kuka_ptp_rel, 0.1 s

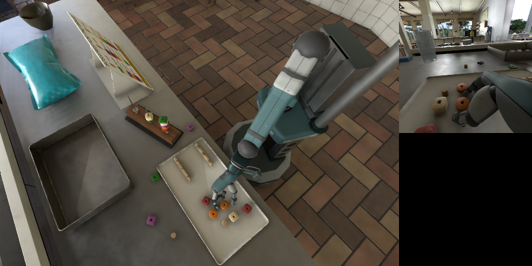R joints -41 17 122 -14 58, 477 412 19, 2 69 -72, 100 -2 0, 28, tips 15 17 125, 15 77 126, 7 44 74. Torso joints 504. Camera 583 477 810, -9 -43 -90, -97 23 -1

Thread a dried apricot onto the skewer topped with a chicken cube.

PTP_REL {A1 -0.03, A2 -0.07, A3 0.10, A4 -0.04, A5 0.02}
GRIP(22.8)
SET_thumb({thumb_x 0.0, thumb_y 5.9, thumb_z 0.0})
SET_index({index_x 0.2, index_y -6.2, index_z 0.0})
